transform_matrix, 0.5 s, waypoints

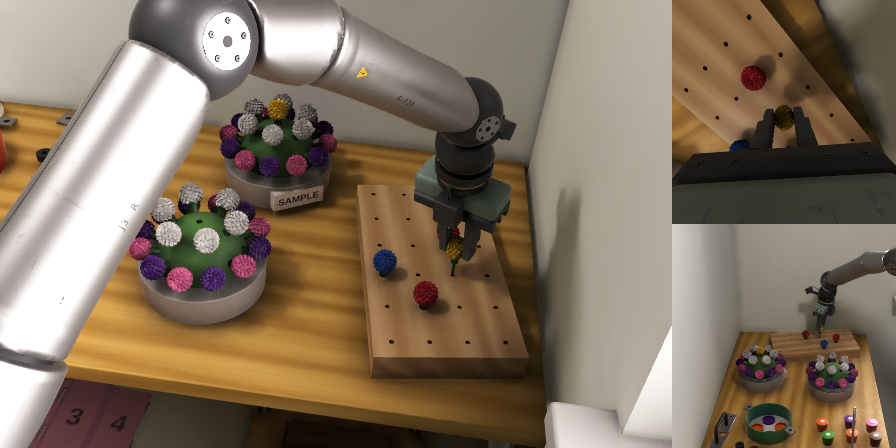R 572 -384 95, 15 -9 -99, -46 -89 1, 24. Camera -218 -307 736, 78 9 -62, 14 -99 4
matrix: 0.878 -0.455 0.150 0.572 -0.447 -0.890 -0.086 -0.384 0.172 0.008 -0.985 0.095; gripper: 0.024

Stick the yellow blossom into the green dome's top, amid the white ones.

matrix: 0.881 -0.447 0.152 0.570 -0.440 -0.894 -0.084 -0.325 0.174 0.007 -0.985 0.161; gripper: 0.020
